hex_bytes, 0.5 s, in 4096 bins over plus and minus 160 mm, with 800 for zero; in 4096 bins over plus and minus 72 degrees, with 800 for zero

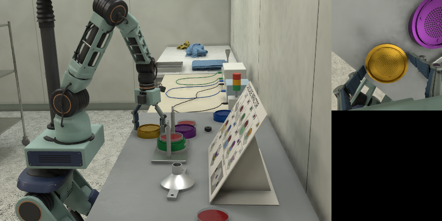R -89 562 1639, 1 100 0, 83 -1 -55, 123. Base. Camera 1442, -1 28 96, 100 4 0

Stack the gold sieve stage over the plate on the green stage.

8097FB802800800800445800800800
